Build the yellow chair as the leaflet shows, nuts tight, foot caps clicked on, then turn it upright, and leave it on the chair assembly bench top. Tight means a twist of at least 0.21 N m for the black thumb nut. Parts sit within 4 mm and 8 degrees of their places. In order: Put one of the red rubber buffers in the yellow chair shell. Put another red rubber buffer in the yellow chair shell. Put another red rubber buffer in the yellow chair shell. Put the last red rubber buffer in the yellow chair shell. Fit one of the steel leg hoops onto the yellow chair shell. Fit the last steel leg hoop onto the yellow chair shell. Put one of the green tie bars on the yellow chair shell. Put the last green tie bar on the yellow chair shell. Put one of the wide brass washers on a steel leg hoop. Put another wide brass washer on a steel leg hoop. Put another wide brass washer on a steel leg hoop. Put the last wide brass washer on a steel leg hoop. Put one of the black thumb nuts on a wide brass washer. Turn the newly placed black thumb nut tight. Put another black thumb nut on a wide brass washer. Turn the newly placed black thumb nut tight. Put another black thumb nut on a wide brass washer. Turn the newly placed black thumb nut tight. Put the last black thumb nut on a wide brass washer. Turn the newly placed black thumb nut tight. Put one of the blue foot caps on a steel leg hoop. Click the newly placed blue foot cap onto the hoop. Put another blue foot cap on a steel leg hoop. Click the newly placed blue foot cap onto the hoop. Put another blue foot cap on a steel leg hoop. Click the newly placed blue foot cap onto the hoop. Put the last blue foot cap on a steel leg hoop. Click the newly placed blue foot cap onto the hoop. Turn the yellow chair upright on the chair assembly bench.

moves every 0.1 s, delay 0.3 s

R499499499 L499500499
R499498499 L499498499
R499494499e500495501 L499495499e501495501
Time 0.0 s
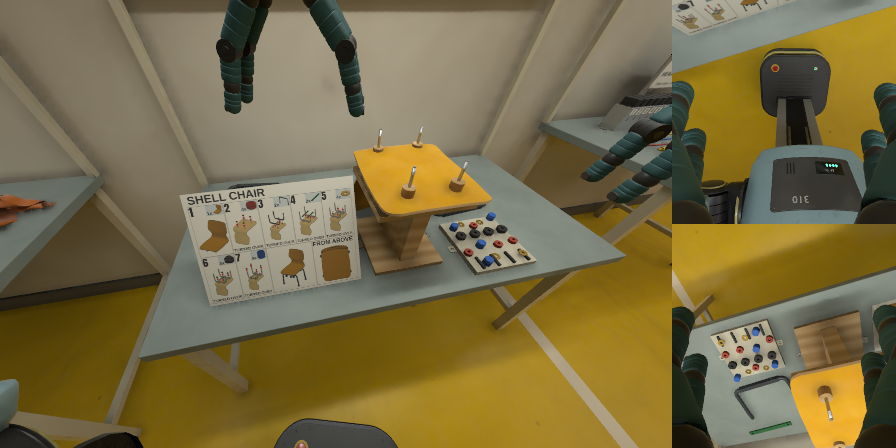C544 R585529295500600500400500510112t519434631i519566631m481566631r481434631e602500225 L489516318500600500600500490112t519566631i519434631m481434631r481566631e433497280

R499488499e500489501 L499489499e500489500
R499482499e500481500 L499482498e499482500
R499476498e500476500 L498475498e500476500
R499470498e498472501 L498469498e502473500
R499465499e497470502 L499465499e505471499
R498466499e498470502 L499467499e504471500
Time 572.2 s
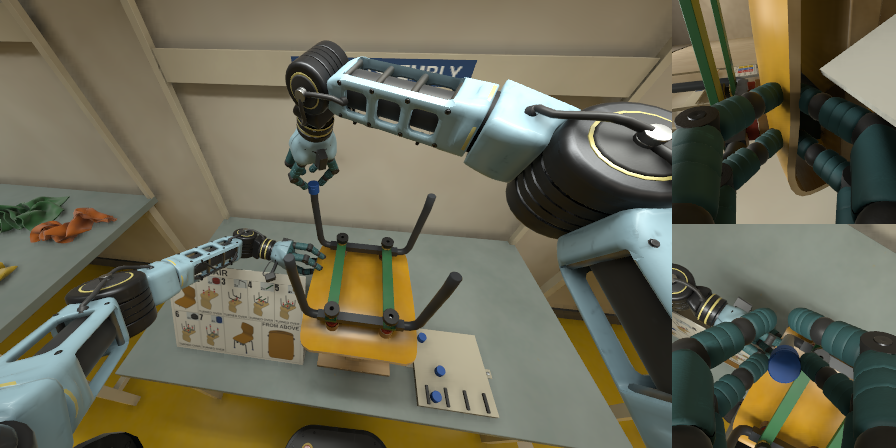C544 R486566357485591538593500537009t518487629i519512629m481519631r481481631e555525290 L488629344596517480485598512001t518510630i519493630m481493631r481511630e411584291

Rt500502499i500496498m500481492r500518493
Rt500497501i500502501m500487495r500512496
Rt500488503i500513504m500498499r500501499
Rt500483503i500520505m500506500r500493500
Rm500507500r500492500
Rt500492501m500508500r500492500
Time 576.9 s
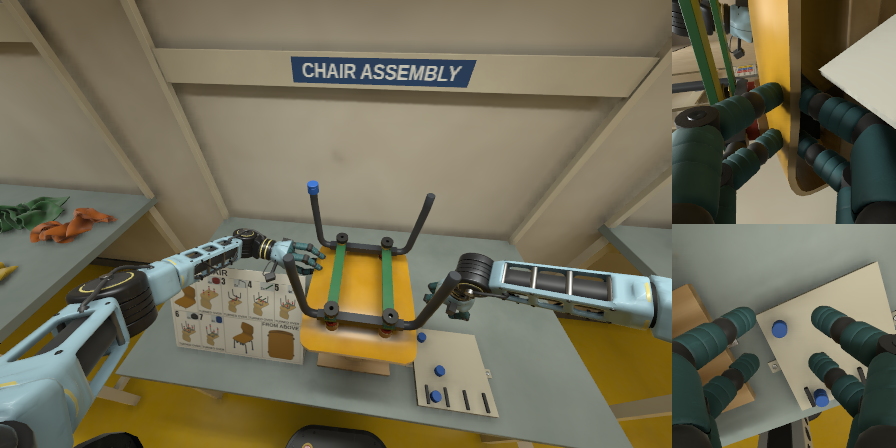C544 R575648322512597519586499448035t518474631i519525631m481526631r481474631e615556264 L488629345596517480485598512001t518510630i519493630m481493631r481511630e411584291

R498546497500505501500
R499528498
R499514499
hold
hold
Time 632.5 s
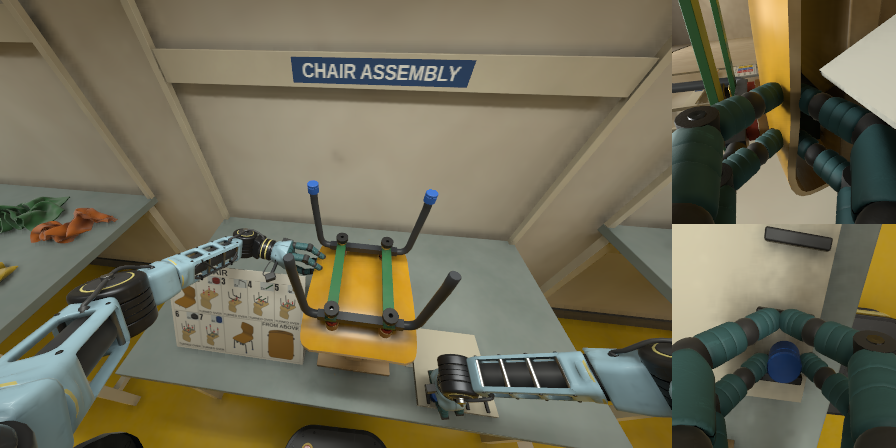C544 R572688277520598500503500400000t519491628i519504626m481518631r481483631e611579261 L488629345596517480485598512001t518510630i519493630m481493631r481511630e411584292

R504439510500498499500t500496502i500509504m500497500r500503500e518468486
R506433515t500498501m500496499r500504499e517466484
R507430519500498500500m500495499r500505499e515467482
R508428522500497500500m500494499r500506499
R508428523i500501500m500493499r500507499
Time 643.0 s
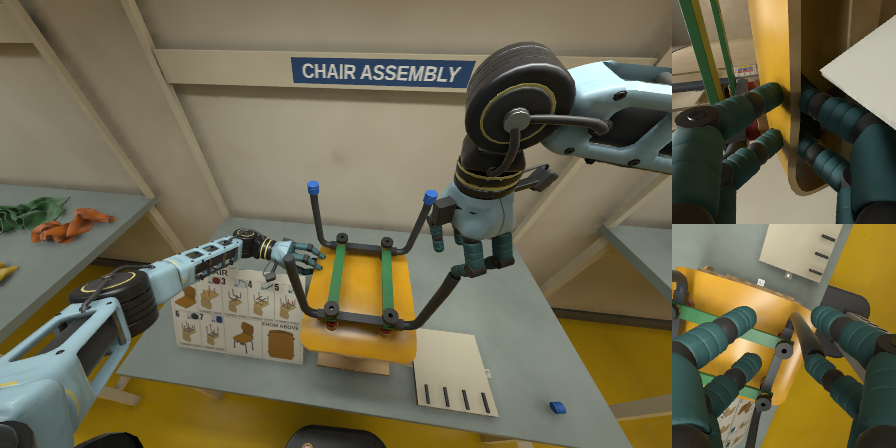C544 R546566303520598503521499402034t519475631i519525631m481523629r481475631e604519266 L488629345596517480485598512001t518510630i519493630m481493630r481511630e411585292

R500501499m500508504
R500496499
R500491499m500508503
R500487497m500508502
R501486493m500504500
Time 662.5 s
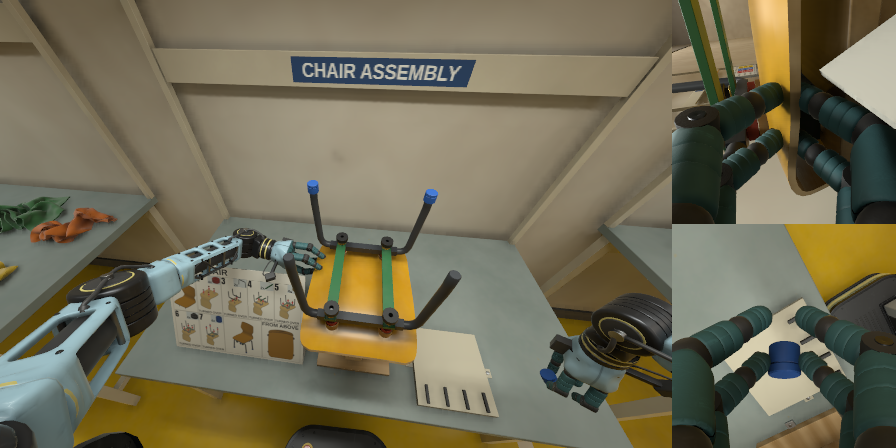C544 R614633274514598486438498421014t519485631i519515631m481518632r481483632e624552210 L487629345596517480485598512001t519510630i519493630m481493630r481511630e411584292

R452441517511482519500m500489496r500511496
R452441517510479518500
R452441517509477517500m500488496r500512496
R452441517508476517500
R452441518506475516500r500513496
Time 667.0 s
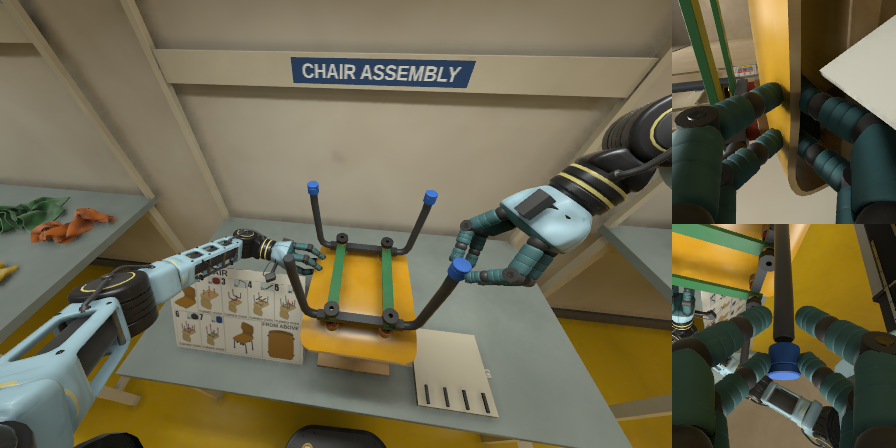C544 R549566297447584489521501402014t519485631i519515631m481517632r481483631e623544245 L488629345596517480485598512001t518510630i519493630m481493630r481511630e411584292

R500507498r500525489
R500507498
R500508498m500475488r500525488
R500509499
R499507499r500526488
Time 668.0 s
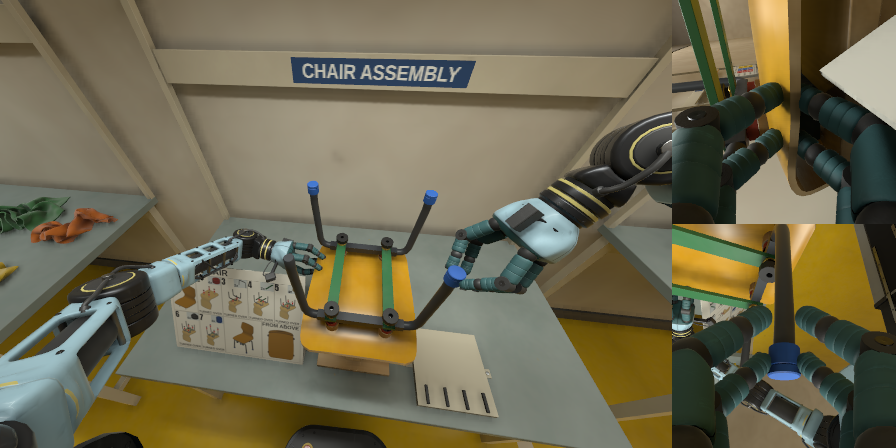C544 R549571297447584490521501402014t519485631i519515631m481516631r481484631e624545244 L488629345596517480485598512001t518510630i519493630m481493630r481511630e411584292

Rm500474487
hold
Rm500473487
Rr500528487
hold
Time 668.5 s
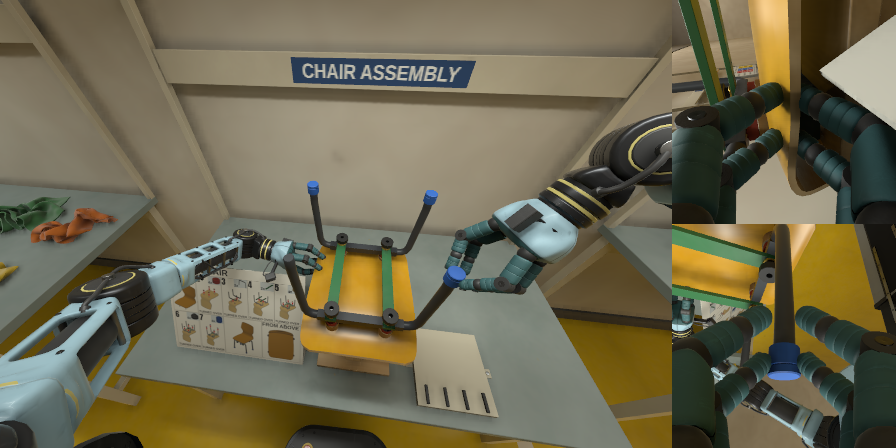C544 R549571297447584490521501402014t519485631i519515631m481516631r481484631e624545244 L488629345596517480485598512001t518510630i519493630m481493630r481511630e411584292

Rt500494499i500506500m500478488r500523488
Rt500485499i500515500m500488491r500512491
Rt500486500m500491492r500510492
Rm500493494r500507493
Rt500497500m500495496r500505495
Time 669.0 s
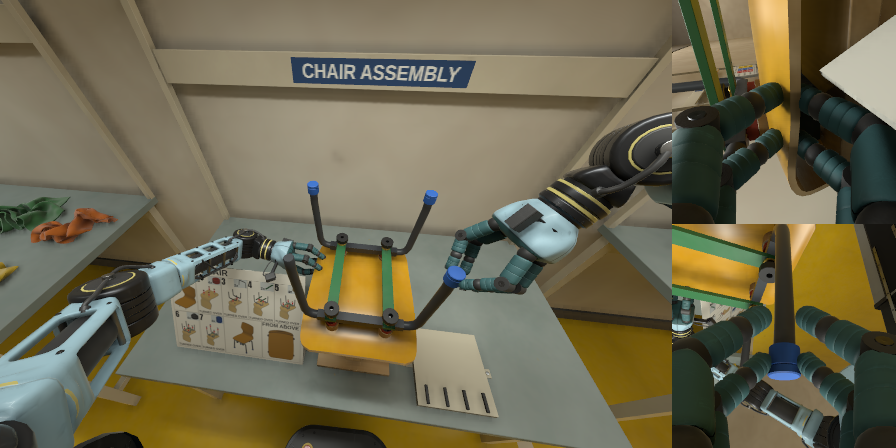C544 R549571297447584490521501402016t519484631i519516631m481516631r481484632e624545244 L488629345596517480485598512001t518510630i519493630m481493630r481511630e411584292

Rm500497498r500503497
Rm500499499r500501499
Rm500501500r500499500
Rm500503501r500497501
Rm500505502r500495502
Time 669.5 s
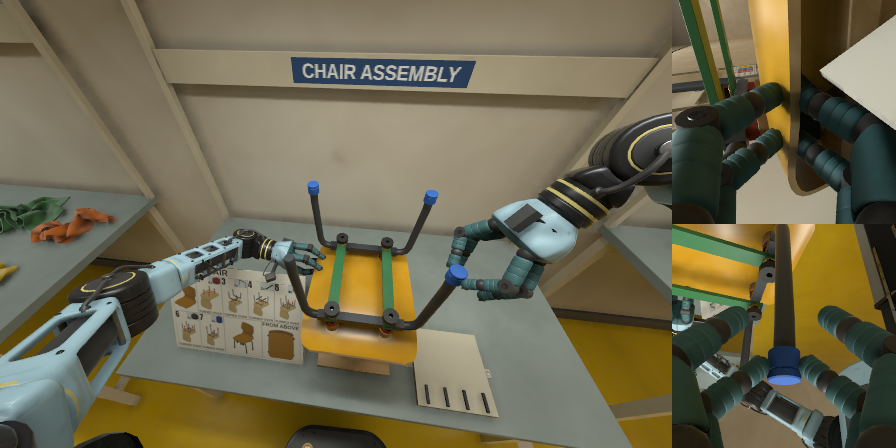C544 R549571297447584490521501402043t519470631i519530631m481518627r481482627e624545244 L488629345596517480485598512001t518510630i519493630m481493630r481511630e411584292

Rm500508503r500492503
Rm500509503r500491503
hold
Rm500504501
hold
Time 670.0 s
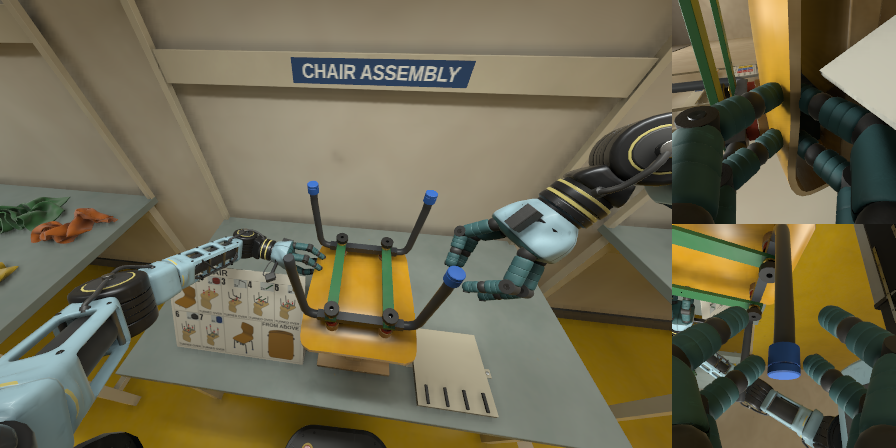C544 R549571297447584490521501402044t519470631i519530631m481523629r481477629e624545244 L488629345596517480485598512001t518510630i519493630m481493630r481511630e411584292

hold
hold
hold
hold
hold
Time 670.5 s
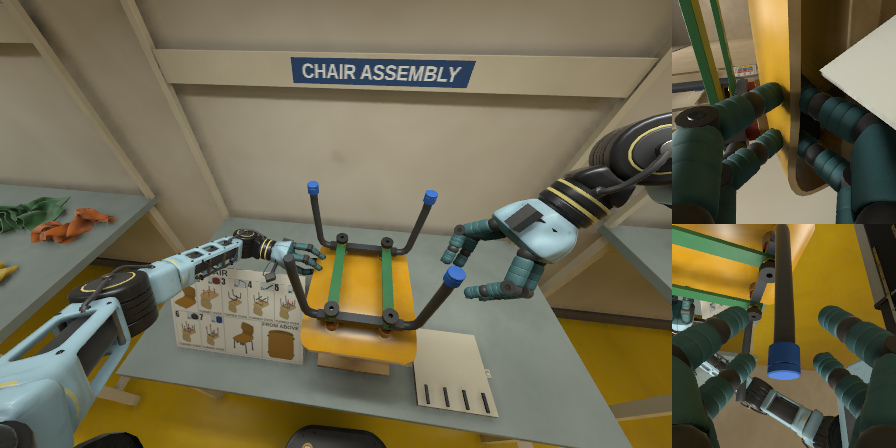C544 R549571297447584490521501402044t519470631i519530631m481529631r481471631e624545244 L488629345596517480485598512001t518510630i519493630m481493630r481511630e411584292

hold
R499494498502500493500
R499489498503500485500
R497483498505500477500
R496481498506500473500
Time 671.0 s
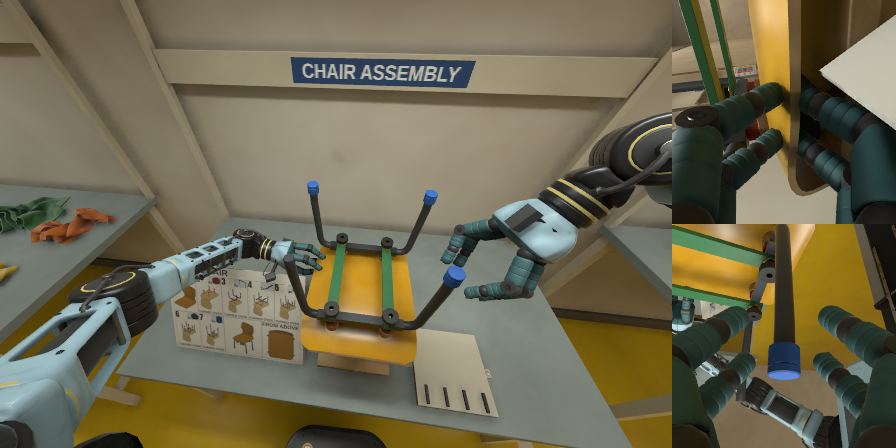C544 R549571297447584490521501402044t519470631i519530631m481529631r481471631e624545244 L488629345596517480485598512001t518510630i519493630m481493630r481511630e411584292

R495481498506500471500e480469533
R495482498506500470500i500499500m500499500r500501500
R495484498506500470500t500504499i500493499m500493499r500506499
R495486498507500470500t500504500i500496500m500497500r500503500
R495488498507500472500t500504500i500494499m500493499r500506500e470466524
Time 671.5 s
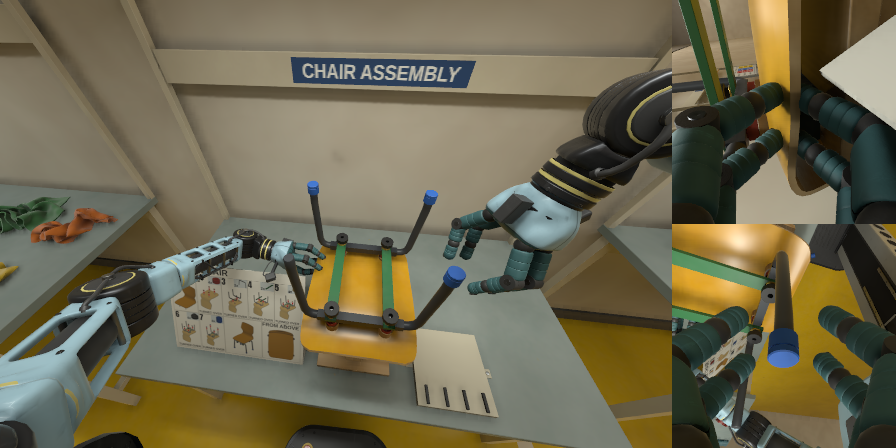C544 R549566297472596495521501402044t519470631i519530631m481529631r481471631e620539253 L488629345596517480485598512001t518510630i519493630m481493631r481511630e411584292

R496490498506500475500i500500501m500501500r500500501e471467518
R497493498504501482500i500501500m500501500e478473510
hold
Rt500499500
hold
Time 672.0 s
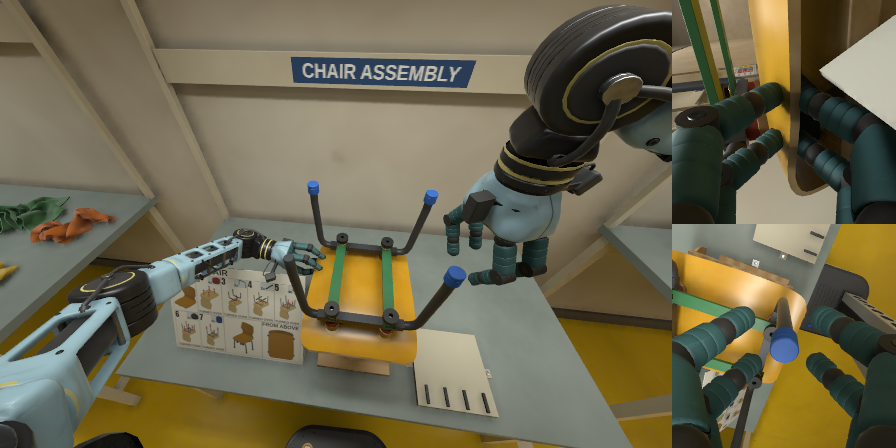C544 R548561296512599503521500402034t519474631i519525631m481524631r481476631e609525264 L488629345596517480485598512001t518510630i519493630m481493631r481511630e411584292

hold
hold
hold
hold
hold
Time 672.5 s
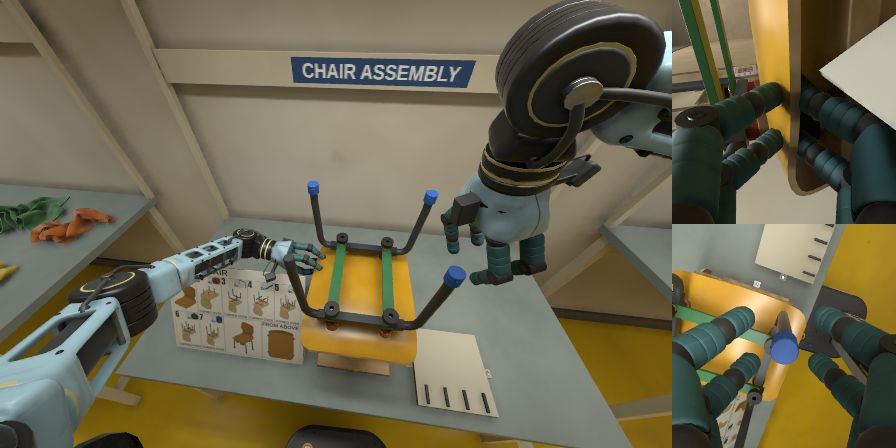C544 R548560296520598504520500402036t519474631i519526631m481526631r481474631e606521265 L488629345596517480485598512001t518510630i519493630m481493631r481511630e411584292

R499500504
R498500510e495496503
R496500514e492493504
R496500516e491492504
R497501512e493493502
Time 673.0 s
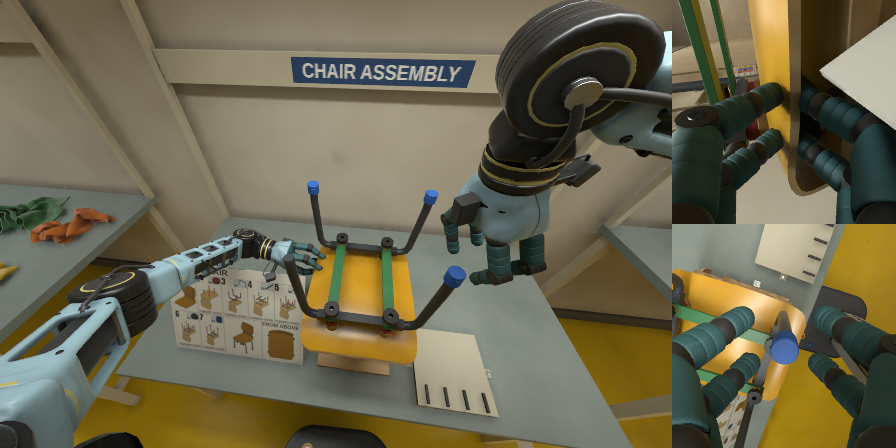C544 R548560296520598504520500402036t519474631i519526631m481526631r481474631e606521265 L488629345596517480485598512001t518510630i519493630m481493631r481511630e411584292

R498503508e495494500
R499507503e497495499
R500509501e499496498
R500510499
R500512499
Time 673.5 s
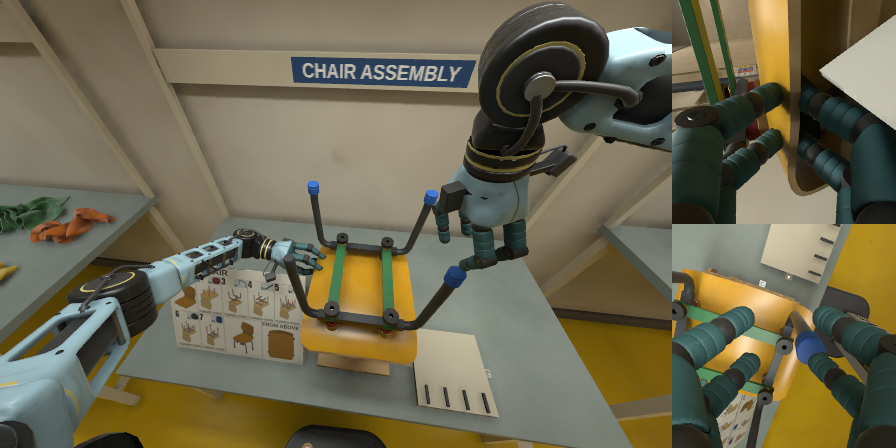C544 R547560302520598504520500402036t519474631i519526631m481526631r481474631e603518266 L488629345596517480485598512001t518510630i519493630m481493631r481511630e411584292

R500512498
R500513499
R500513499m500501501
Rm500502502
R499511500501500499500m500502504
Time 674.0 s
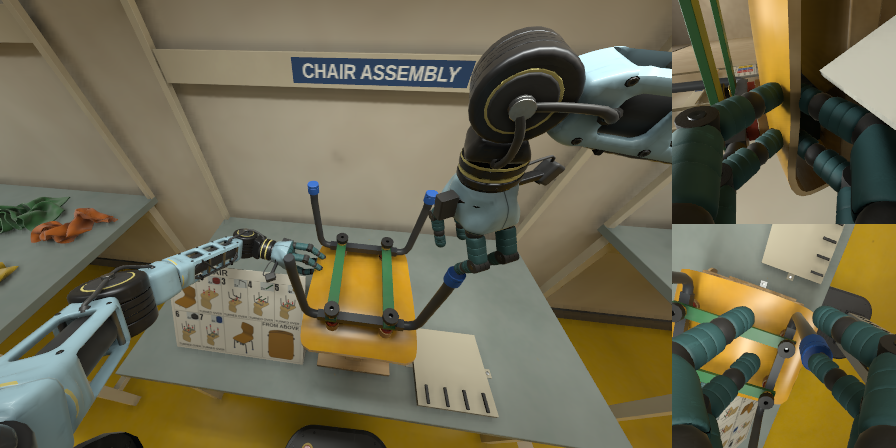C544 R547564303520598504521500402036t519474631i519526631m481525630r481474631e603518266 L488629345596517480485598512001t518510630i519493630m481493630r481511630e411584292

Rm500503505
Rm500504505
Rm500504505
Rm500505505
Rm500505506
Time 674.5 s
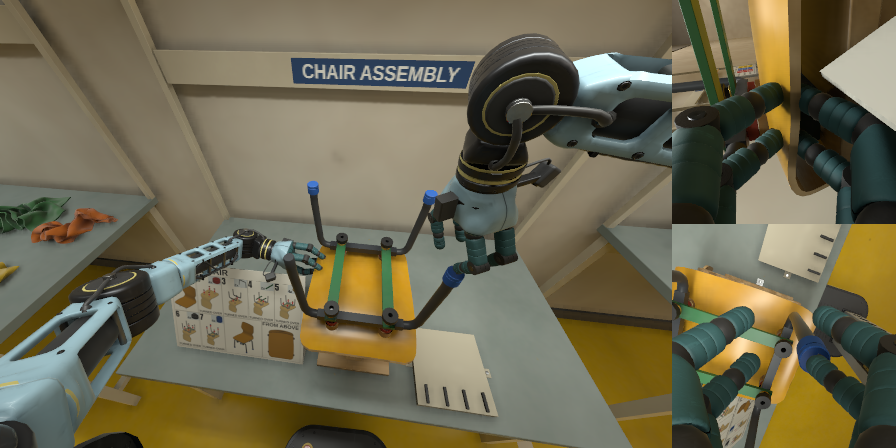C543 R547565303519598502521498402036t519474631i519526631m481524628r481474631e603518267 L487629345596517480485598512001t518510630i519493630m481493630r481511630e411585293

Rm500506506
hold
Rm500507505
R499508500
R499502500m500507504
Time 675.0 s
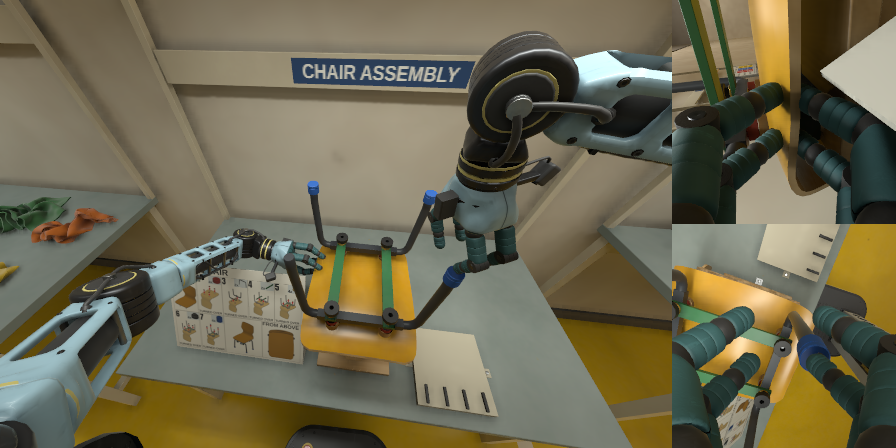C543 R547564303519598502522498402036t519474631i519526631m481524630r481474631e603518267 L488629345596517480485598512001t518510630i519493630m481493630r481511630e411585293

R500497500m500508504
R500493499
R501491494
R503490489m500506501
R504492484m500498498
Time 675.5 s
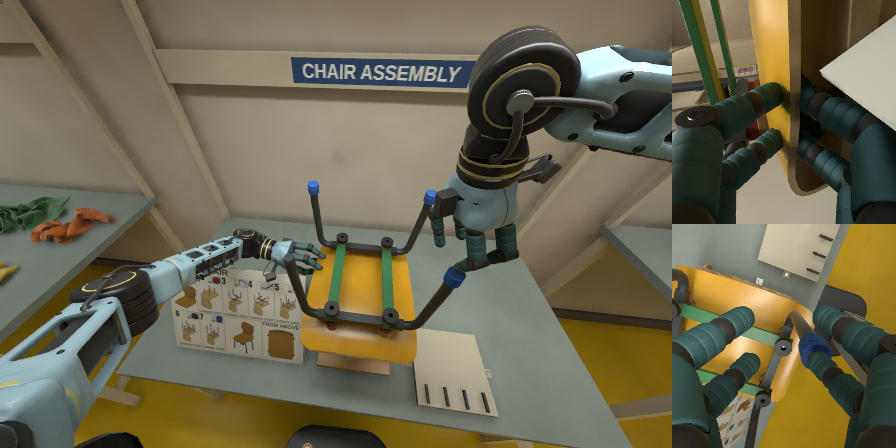C544 R547563303519598502521498402036t519474631i519526631m481525633r481474631e603518266 L488629345596517480485598512001t518510630i519493630m481493631r481511630e411584292

R504495481m500495497
R503503483m500495497
R502511488
R501518493
R501520497
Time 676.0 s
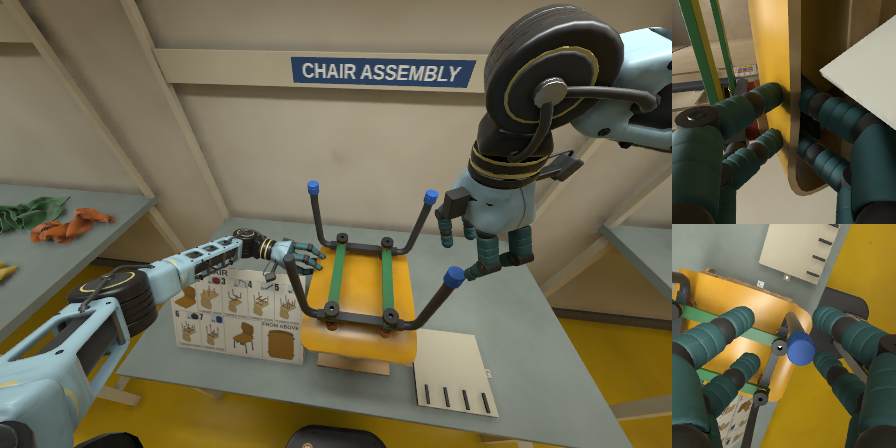C544 R547560300520598504521500402036t519474631i519526631m481530634r481474631e604517263 L488629345596517480485598512001t518510630i519493630m481493630r481511630e411584292

R501516498
R500510498
Re500499499
Rt500503501i500497501m500495500r500504500
Rt500511501i500489501m500494500r500511500
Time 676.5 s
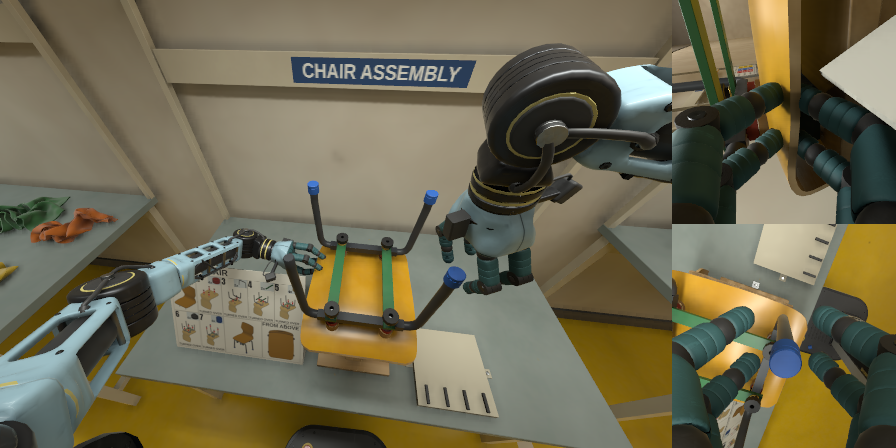C544 R548566297521598504521500402036t519474631i519526631m481526632r481474631e606519263 L488629345596517480485598512001t518510630i519493630m481493630r481511630e411584292

Rt500511500i500489500m500494500r500505500
Rt500506500i500494500m500494500r500506500
Rt500502499i500498499m500498499r500502499
Rt500504498i500493497m500492497r500508497
R500499499t500508497i500488495m500487495r500514495
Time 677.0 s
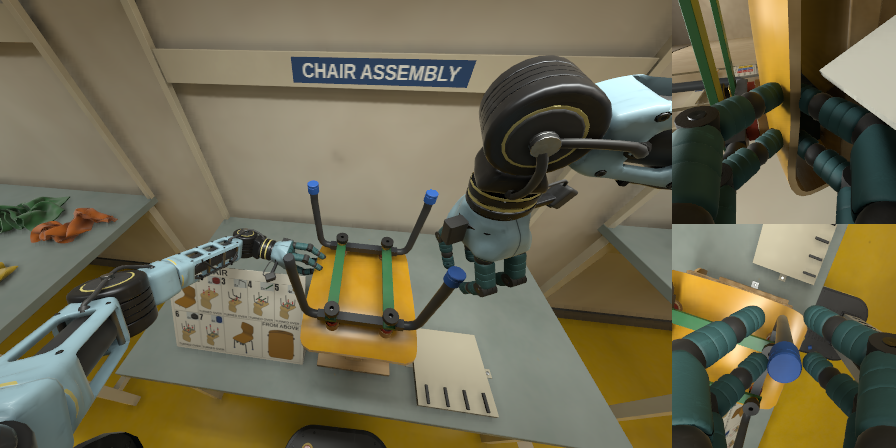C544 R548567296521598504521500402020t519482632i519519632m481521631r481481631e606519263 L488629345596517480485598512001t518510630i519493630m481493630r481511630e411584292

R500497499t500510496i500484493m500482493r500519493
R500493499t500508497i500487495m500481493r500519493
R500493498t500494503i500509504m500496500r500502500
Rr500502500
Rm500495500r500504500
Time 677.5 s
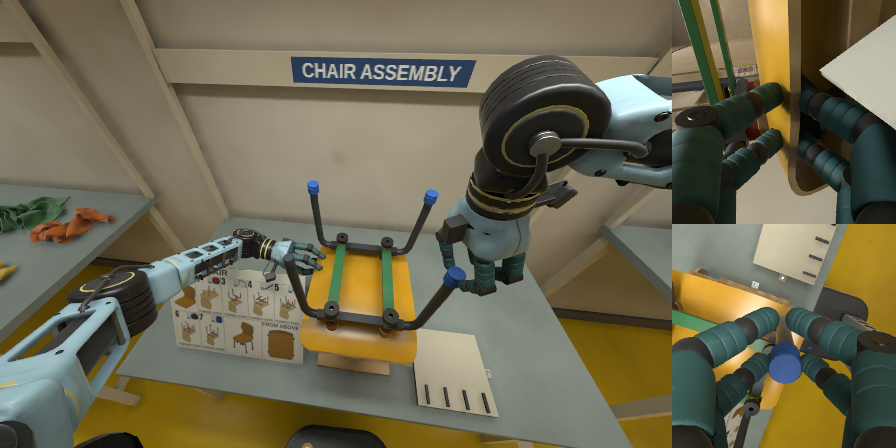C544 R548567296521598504521500402003t519490629i519509628m481519631r481482631e606519263 L488629345596517480485598512001t518510630i519493630m481493630r481511630e411584292

Rm500493499r500505499
Rt500499500r500506499
Rm500492498r500507498
hold
Rm500491497r500508497
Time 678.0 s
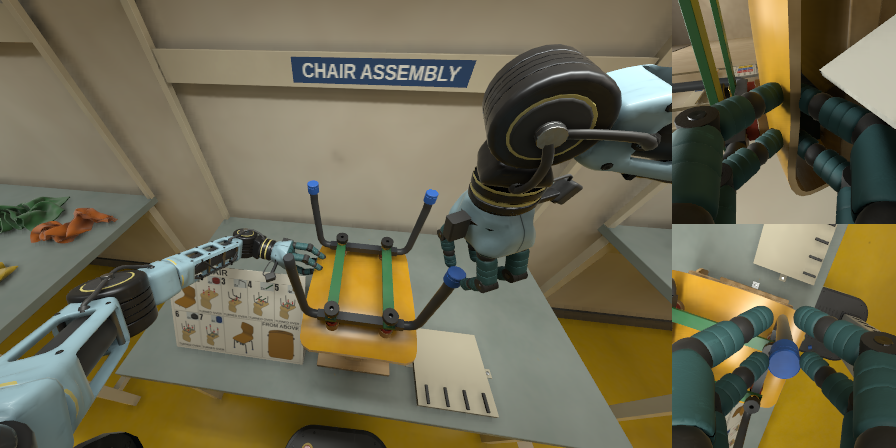C544 R548566296521598504521500402013t519486631i519514631m481519632r481481632e606518262 L488629345596517480485598512001t518510630i519493630m481493630r481511630e411584292

Rr500509497
Rm500490496
Rm500489496r500510497
Rt500492500i500508500m500498497r500501497
Rt500488500i500512500m500503497r500497497
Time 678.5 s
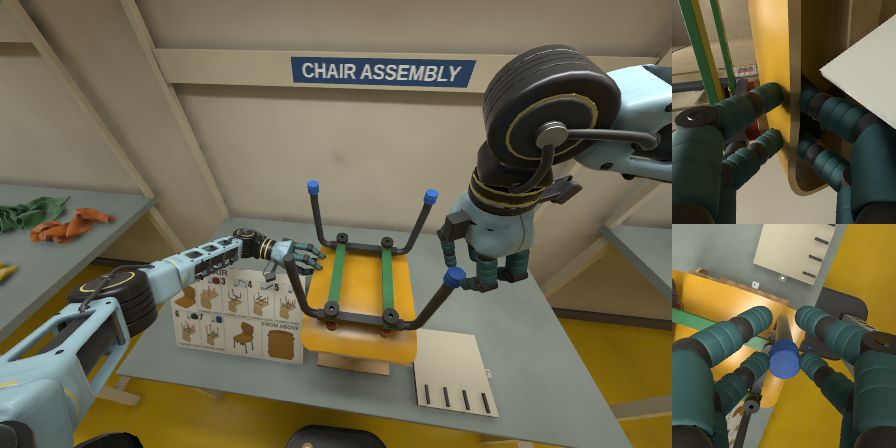C544 R548566296521598504521500402014t519485631i519515631m481518632r481482632e606518262 L488629345596517480485598512001t518510630i519493630m481493630r481511630e411584292

Ri500510500m500504497r500496497
Rt500495500m500504498r500495498
Rm500505501r500495501
R500499499m500505502r500496502
hold
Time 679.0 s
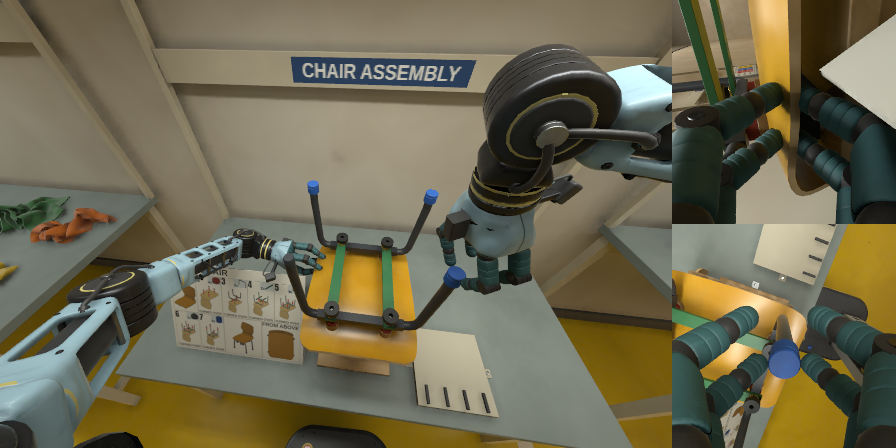C544 R548566296521598504521500402033t519475631i519524631m481521630r481479630e606518262 L488629345596517480485598512001t518510630i519493630m481493630r481511630e411584292

hold
Rr500499500
hold
hold
hold
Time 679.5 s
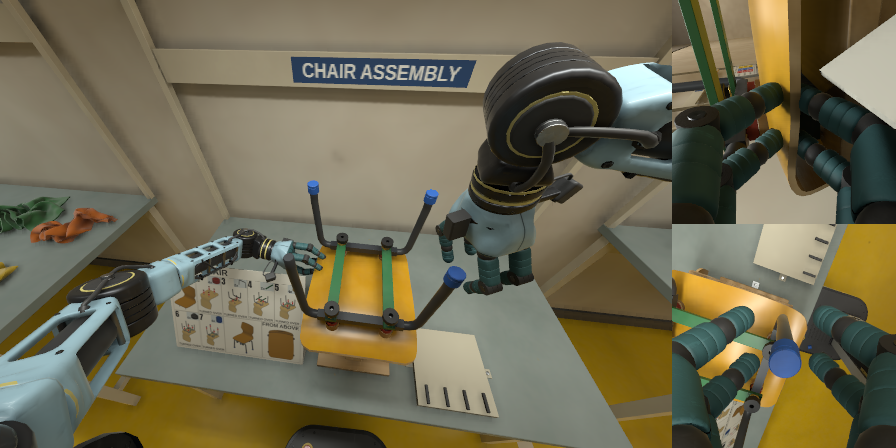C544 R548565296521598504521500402037t519473631i519527631m481526631r481474631e606518262 L488629345596517480485598512001t518510630i519493630m481493630r481511630e411584292

hold
hold
hold
hold
hold
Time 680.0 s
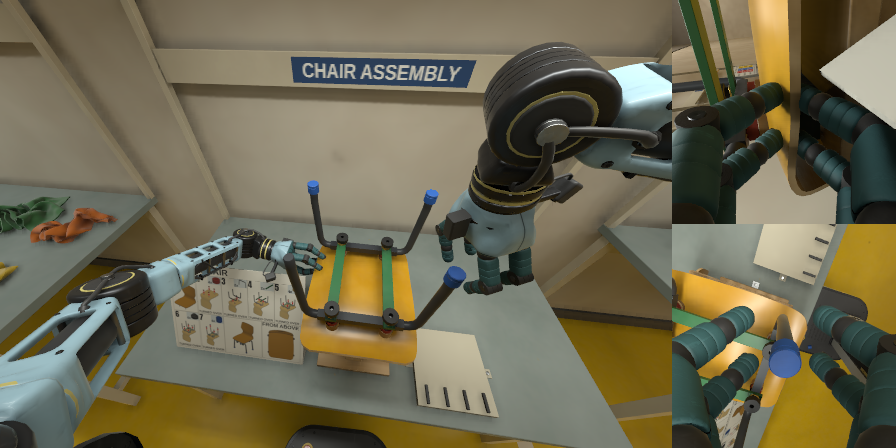C544 R548565297521598504521500402037t519473631i519527631m481526631r481473631e606518262 L488629345596517480485598512001t518510630i519493630m481493631r481511630e411584292

Lt500477486i500528483m500529481r500464471
Lt500490495i500512494m500513494r500482491
Lt500501500i500499500m500499500r500501500
Lt500503500i500497500m500497500r500503500
Lt500503500i500496500m500496500r500503500
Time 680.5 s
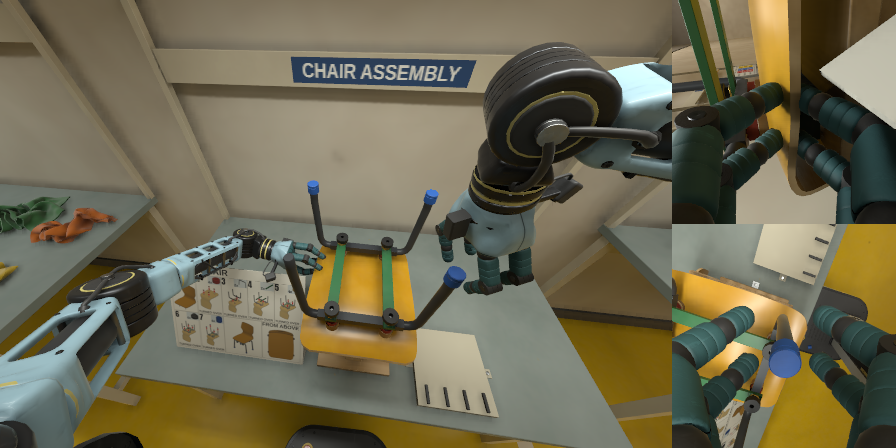C544 R548565297521598504521500402037t519473631i519527631m481526631r481473631e606518262 L488629345596517480485598512001t518510630i519493630m481493631r481511630e411584292

hold
hold
Li500496500m500496500r500499500
Lm500496500r500500501
Lt500501500m500496500r500501500
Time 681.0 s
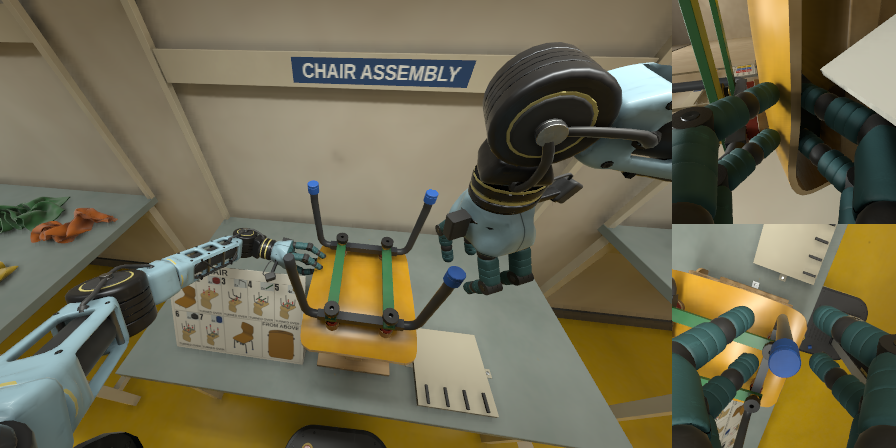C544 R548565297521598504521500402037t519473631i519527631m481526631r481473631e606518262 L488629345596518480484598512008t518514630i519489630m481490631r481515631e411584292

Lt500501501i500498501r500501500
Lt500501501r500501500
hold
Lt500501500
hold
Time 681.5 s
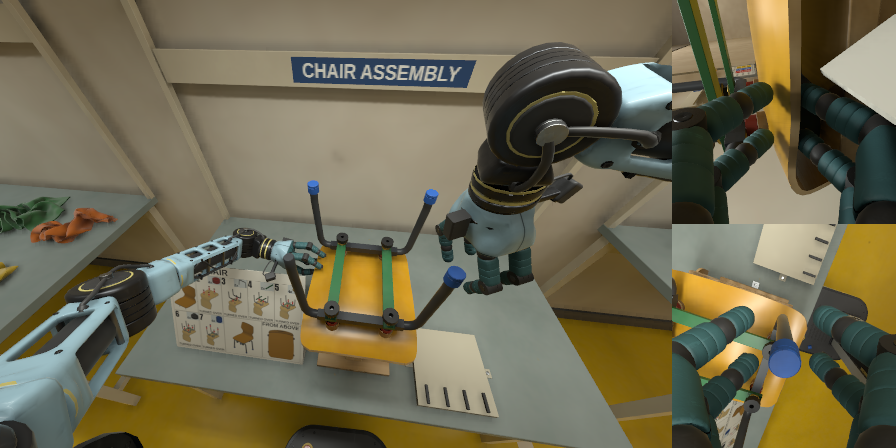C544 R548565297521598504521500402037t519473631i519527631m481526631r481473631e606518262 L488629345596518480484598512013t518515630i519485631m481485631r481515631e411584292

hold
R501491498 L492500499
R503483498 L484501500
R515478498 L473501502
R529479498 L468498502
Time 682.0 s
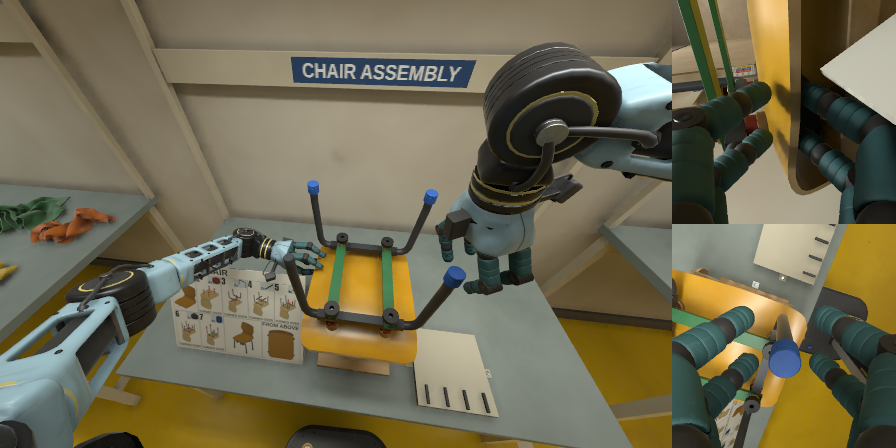C544 R548565297521598504521500402037t519473631i519527631m481526631r481473631e606518262 L488629345596518480484598512016t518516631i519484631m481484631r481516631e411584292

R543486497500500501500 L472483502
R553495496 L481466500500501500500
R556507496499500503500 L490450495501502499500
R556517496499500505500 L494444485502504497500
R552525496498500507500 L491453464503507493500
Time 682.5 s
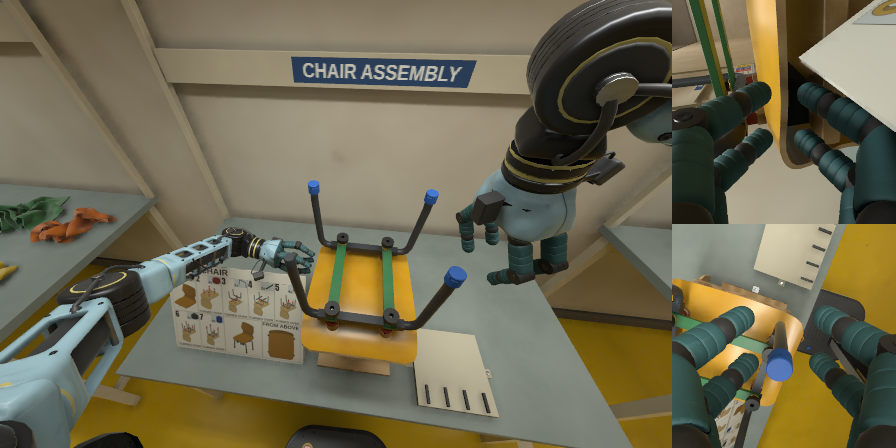C544 R555559296520598504521500402037t519473631i519527631m481526631r481473631e610520258 L479628346596518480484598512016t518516631i519484631m481484631r481516631e408583291

R547529496498500508500 L487469443503510490500
R539528496498500507500 L479490428501512489500
R530523496499500505500 L473505422498511490500
R519515497500500503500 L469518421495509493500
L469526422492506495500
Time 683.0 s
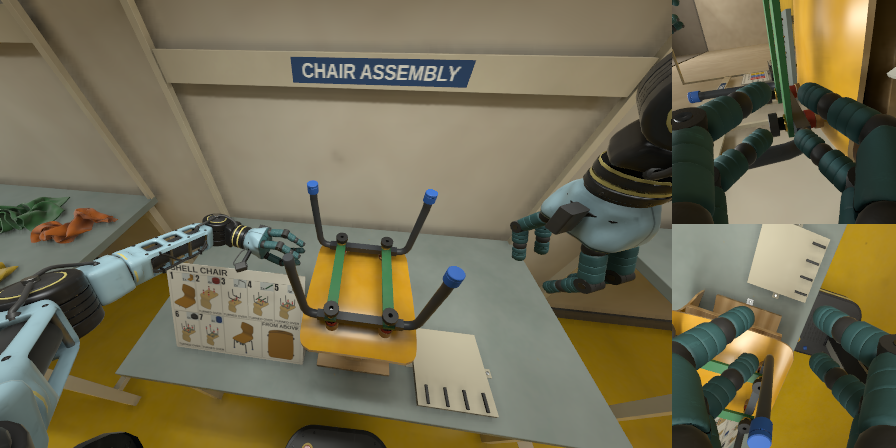C544 R574563295513599503521500402037t519473631i519527631m481526631r481473631e622534244 L475612341596516476488598515016t518516631i519484631m481484631r481516631e395576285

L471534422490503497500
L474540423488500499500
L481546426486496502500
L487552428486493506500
L495558434487490510500
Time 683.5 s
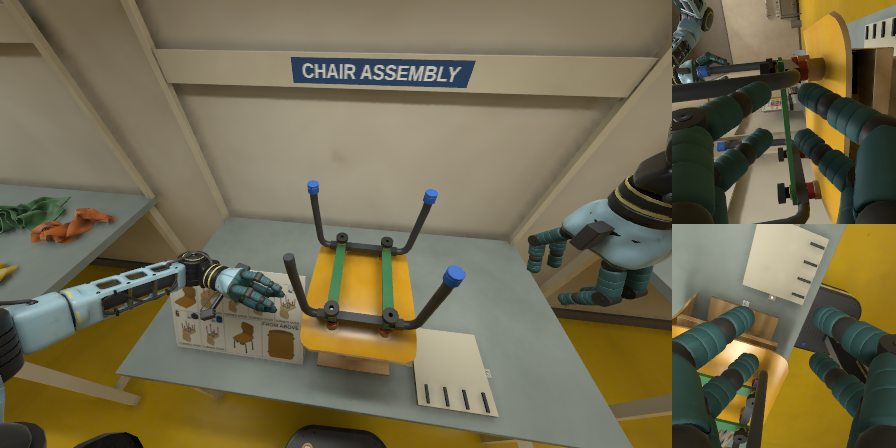C544 R584571295507600502521500402037t519473631i519527631m481526631r481473631e625541237 L463617308594504466499600510016t518516631i519484631m481484631r481516631e382574269

L502563439488488513500
L509567446490487517500
L514570451491486520500e503514491
L517573455493486523500e505517493
L519574457495486525500
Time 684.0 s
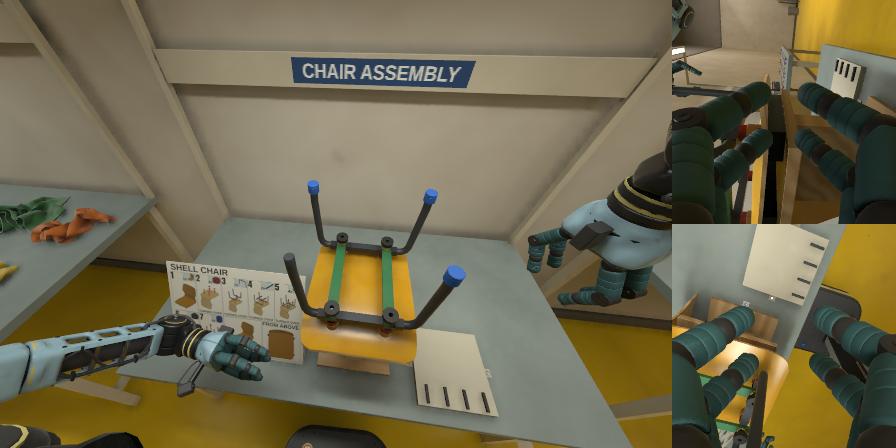C544 R584571295507600502521500402037t519473631i519527631m481526631r481473631e625541237 L458635284596504473494600493016t518516631i519484631m481484631r481516631e378573258

L519575458496486528500
R500499499 L519574459497487530500
L517574459497487533500
L516573458497487535500
L513570456497488538500
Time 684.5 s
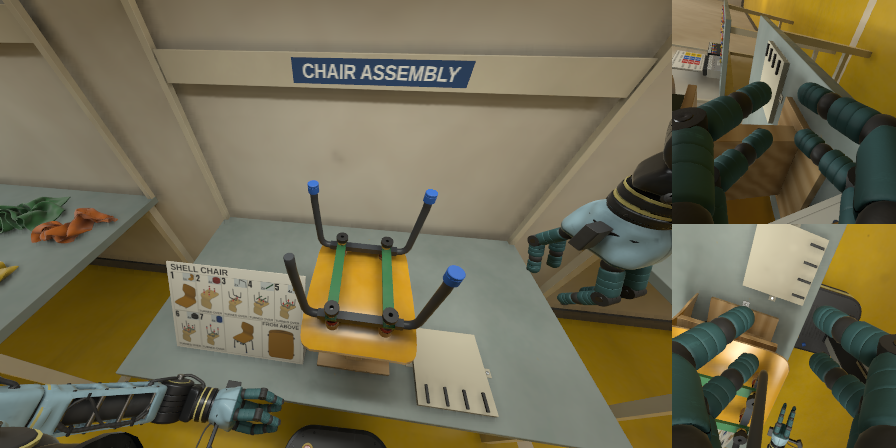C544 R584571295507600502521500402037t519473631i519527631m481526631r481473631e625541237 L465667265595531492468592478016t518516631i519484631m481484631r481516631e380582255

L510565454496488541500t500501500i500498499m500498500r500502500
L502557454495489543500
L494547457493489545500t500506500i500494500m500494500r500506500
L485535463492489545500t500506500i500494500m500494500r500506500
L479524470492489545500t500506500i500494500m500494500r500506500
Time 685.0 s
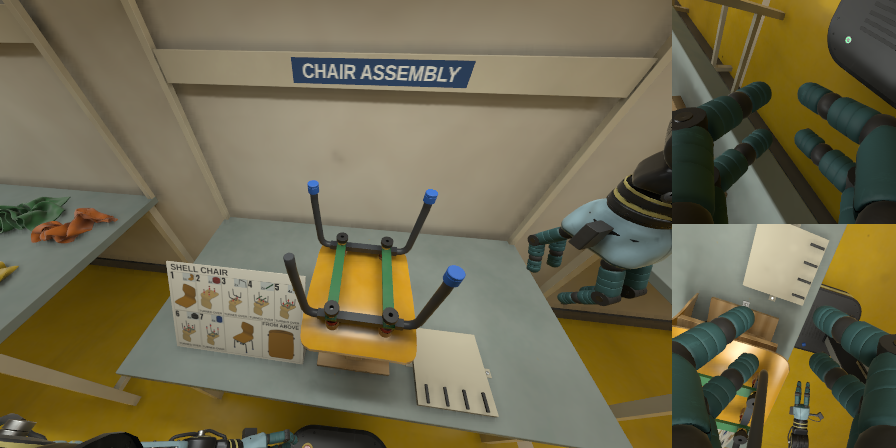C544 R584571295507600502521500402037t519473631i519527631m481526631r481473631e625541237 L471696249571570505435569467016t518517631i519484631m481484631r481516631e387596242

L478515477493490540500t500506500i500493500m500494500r500507500
L480509483494492534500i500495500r500505500e528515484
L486504490496494523500m500497500
L492502496
hold
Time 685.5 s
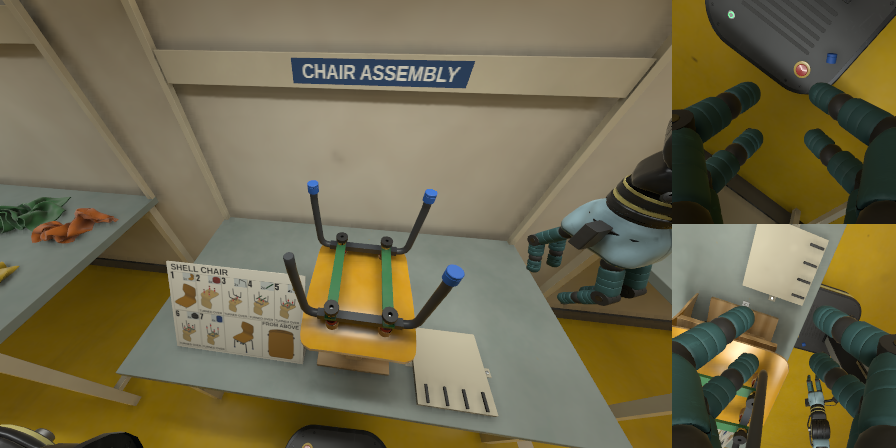C543 R584571295507600502521500402037t519473631i519527631m481526631r481473631e624541238 L466711236526597504415524454030t518524631i519477631m481477631r481523631e400605221

hold
L499500500500500501500
hold
hold
L500500500
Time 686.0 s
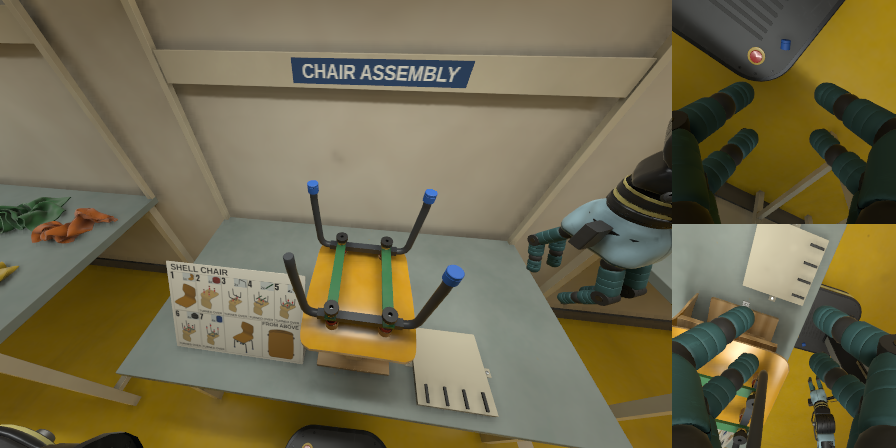C543 R584571295507600502521500402037t519473631i519527631m481526631r481473631e624541238 L461713232500600500415500448038t518527631i519473631m481473631r481527631e404607219

hold
hold
R498499500 L499501501
L499502501
hold
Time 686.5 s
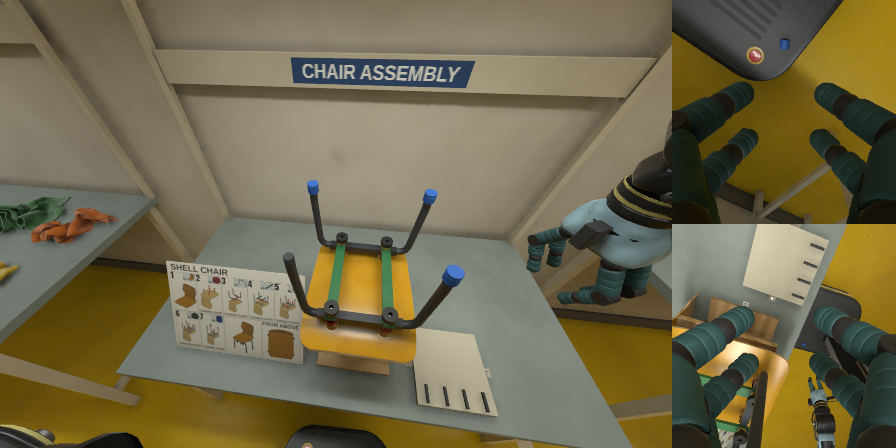C543 R584571295507600502521500402037t519473631i519527631m481526631r481473631e624541238 L461713232500600500415500448038t518527631i519473631m481473631r481527631e405608219

hold
L500500500
hold
hold
hold
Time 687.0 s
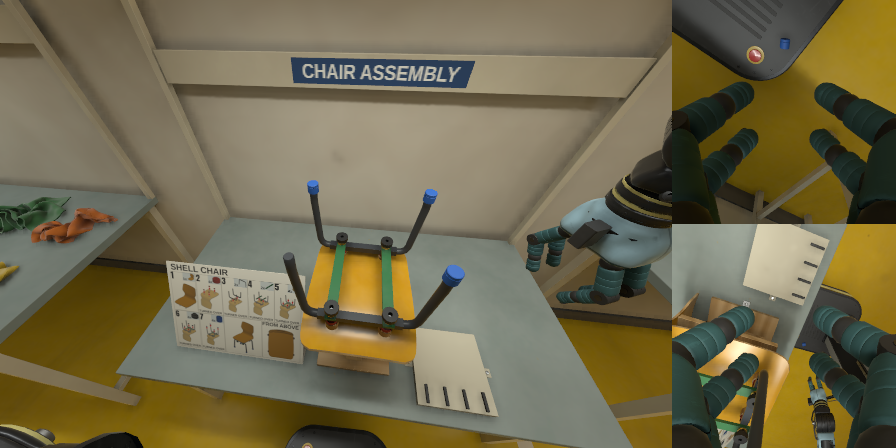C543 R583571295507600502521500402037t519473631i519527631m481526631r481473631e624541238 L461713232500600500415500448038t518527631i519473631m481473631r481527631e405608219

hold
hold
hold
R499500500
R499502500 L499502500
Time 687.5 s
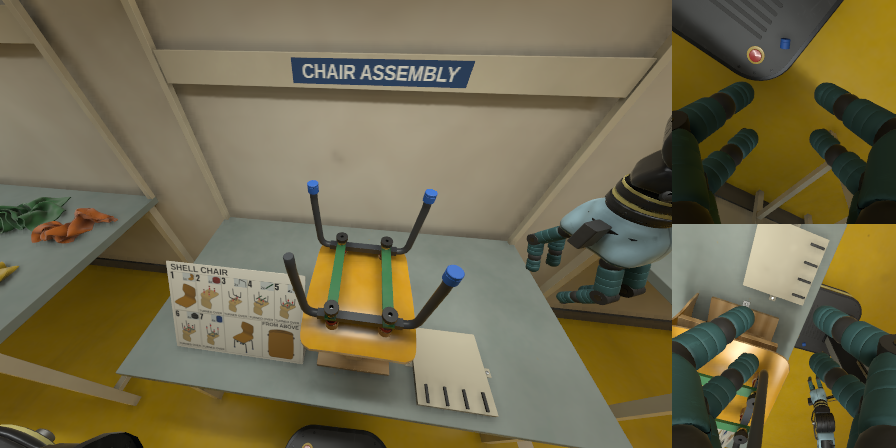C543 R583571295507600502521500402037t519473631i519527631m481526631r481473631e624541238 L461713232500600500415500448038t518527631i519473631m481473631r481527631e405608219

R499506500e500503499 L499506500e500505500
R499510499e500508499 L499511500e500511500
R499515499e500515499 L500516500e499517500
R499520499e500521500 L500520499e499521500
R499525499e500525500 L500525499e500525500
